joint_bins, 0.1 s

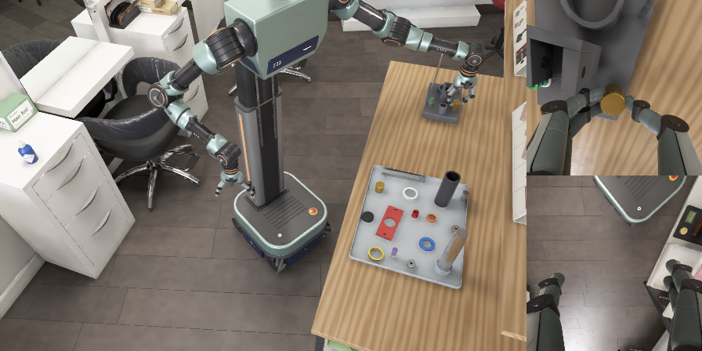R joints -49 31 119 22 -68 -34, 160 -338 817, 0 0 -100, 64 77 0, 126, tips 0 -75 146, 12 74 147, -12 74 147. L joints 27 46 44 -140 82 11, 453 649 915, 0 0 -100, 74 67 0, 22, tips 0 20 145, 12 -19 146, -12 -20 147. Torso joints 850. Base. Camera 1074 -809 2129, -53 36 -77, 62 79 -6

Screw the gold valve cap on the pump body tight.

128 128 128 128 128 128 255 128 128 128 128 128 128 128 128 128 127 128 129 128 128 152 50 128 128 128 128 127 128 128 127 128 128 128 128 128
